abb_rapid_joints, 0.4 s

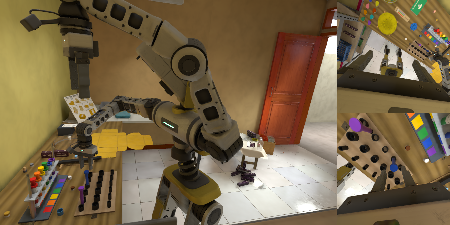R joints 65 78 -84 112 77 -75 -8, 360 -368 128, 0 -1 -100, 69 -72 1, 41. L joints 150 0 -137 44 -21 111 -149, 440 78 611, 0 0 -100, 0 -100 0, 110. Torso joints 462. Base. Camera 517 573 693, -55 -79 -27, -83 56 7
T_ROB_R: MoveAbsJ [65.0,78.4,-84.0,112.5,77.5,-75.3,-8.1], vmax, fine, tool0;
T_ROB_R: g_MoveTo 40.7;
T_ROB_L: MoveAbsJ [150.0,-0.5,-137.1,44.1,-21.1,111.2,-148.9], vmax, fine, tool0;
T_ROB_L: g_MoveTo 110.0;
Set_torso [462.0];
Set_base [0.0,0.0,0.0];

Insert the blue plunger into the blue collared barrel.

T_ROB_R: MoveAbsJ [62.0,76.7,-85.4,110.0,75.1,-71.5,-8.0], vmax, fine, tool0;
Set_base [-0.1,0.0,0.0];
